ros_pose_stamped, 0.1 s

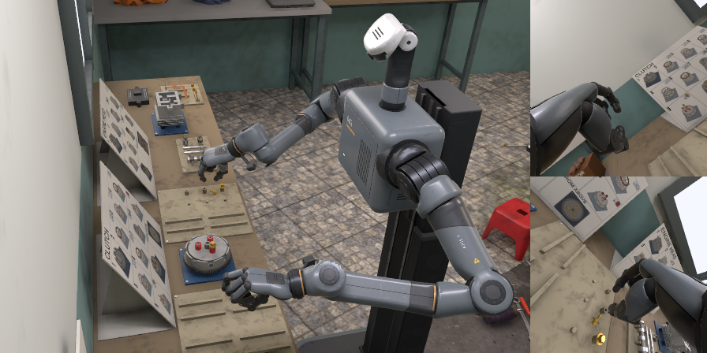R 465 -345 93, 11 -32 -94, 98 -13 16, 11, tips 17 27 123, 25 66 125, 6 44 75, -13 40 67. L 529 306 198, 64 -12 -75, -74 14 -66, 13, tips 17 -26 108, 26 -67 110, 6 -44 75, -13 -40 67. Base. Camera 731 1221 1154, -23 -80 -55, -97 25 4
right_pose: {position: {x: 0.4654, y: -0.3453, z: 0.0928}, orientation: {x: 0.748, y: 0.640, z: -0.061, w: 0.161}}
right_gripper: {position: 0.0112}
right_thumb: {thumb_x: 0.0169, thumb_y: 0.0270, thumb_z: 0.1234}
right_index: {index_x: 0.0252, index_y: 0.0658, index_z: 0.1246}
right_middle: {middle_x: 0.0056, middle_y: 0.0436, middle_z: 0.0749}
right_ring: {ring_x: -0.0131, ring_y: 0.0403, ring_z: 0.0666}
left_pose: {position: {x: 0.5290, y: 0.3065, z: 0.1976}, orientation: {x: -0.598, y: 0.721, z: -0.270, w: 0.222}}
left_gripper: {position: 0.0132}
left_thumb: {thumb_x: 0.0172, thumb_y: -0.0257, thumb_z: 0.1080}
left_index: {index_x: 0.0258, index_y: -0.0670, index_z: 0.1095}
left_middle: {middle_x: 0.0056, middle_y: -0.0438, middle_z: 0.0750}
left_ring: {ring_x: -0.0131, ring_y: -0.0401, ring_z: 0.0667}
base: {forward: 0.0000, left: 0.0000, turn_left: 0.000}

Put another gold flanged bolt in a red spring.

right_pose: {position: {x: 0.4348, y: -0.3700, z: 0.0847}, orientation: {x: 0.781, y: 0.600, z: -0.070, w: 0.158}}
right_gripper: {position: 0.0176}
right_thumb: {thumb_x: 0.0168, thumb_y: 0.0224, thumb_z: 0.1232}
right_index: {index_x: 0.0252, index_y: 0.0695, index_z: 0.1245}
right_middle: {middle_x: 0.0056, middle_y: 0.0441, middle_z: 0.0746}
right_ring: {ring_x: -0.0135, ring_y: 0.0404, ring_z: 0.0663}
left_pose: {position: {x: 0.5286, y: 0.3066, z: 0.1979}, orientation: {x: -0.599, y: 0.721, z: -0.270, w: 0.223}}
left_thumb: {thumb_x: 0.0172, thumb_y: -0.0258, thumb_z: 0.1080}
left_index: {index_x: 0.0260, index_y: -0.0671, index_z: 0.1095}
left_middle: {middle_x: 0.0056, middle_y: -0.0438, middle_z: 0.0751}
left_ring: {ring_x: -0.0133, ring_y: -0.0401, ring_z: 0.0659}
